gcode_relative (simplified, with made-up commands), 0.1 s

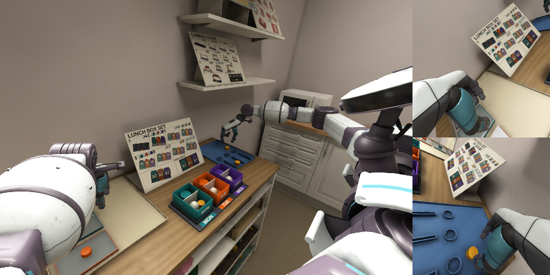R 846 -459 81, 2 -5 -100, 71 70 -2, 28, tips 21 25 153, 22 91 154, 9 54 93. L 755 410 156, 0 0 -100, -92 39 0, 43, tips 22 -26 153, 34 -90 155, 9 -90 154. Base. Camera 178 552 628, 60 -69 -41, -73 -68 7

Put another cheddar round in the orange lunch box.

T1 G91 G1 X0.8 Y-0.3 Z-0.6 A0.0 B0.0 C0.0 S27.6
T2 G91 G1 X0.0 Y0.0 Z0.0 A0.0 B0.0 C0.0 S44.1
